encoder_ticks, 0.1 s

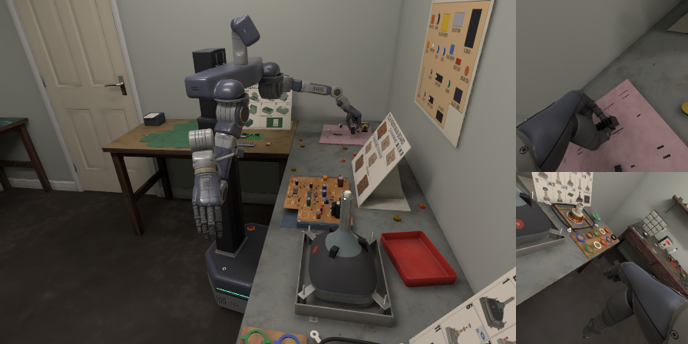R joints 96 37 -19 111 23 -109 -2, 201 -601 919, 0 0 -100, 50 -86 0, 96, tips 15 -12 123, 21 106 124, 4 106 125, -13 107 122, -28 104 102. L joints 92 82 -100 71 97 -43 -19, 451 586 812, 0 0 -100, -99 -12 0, 6, tips 16 -31 123, 16 -60 125, 7 -45 63, -10 -43 56, -22 -42 51. Torso joints 498. Base. Camera 607 -1210 1443, -36 81 -46, 93 37 -6
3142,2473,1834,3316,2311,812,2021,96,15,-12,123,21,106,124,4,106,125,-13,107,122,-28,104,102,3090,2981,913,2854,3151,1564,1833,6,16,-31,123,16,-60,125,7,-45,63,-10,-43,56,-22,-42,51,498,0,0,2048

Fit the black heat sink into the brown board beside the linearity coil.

3141,2477,1835,3316,2312,809,2023,96,15,-12,123,21,106,124,4,106,125,-13,107,122,-28,104,102,3089,2991,911,2856,3161,1562,1833,0,17,-47,118,19,-45,118,7,-45,63,-11,-43,56,-22,-42,51,496,0,0,2048
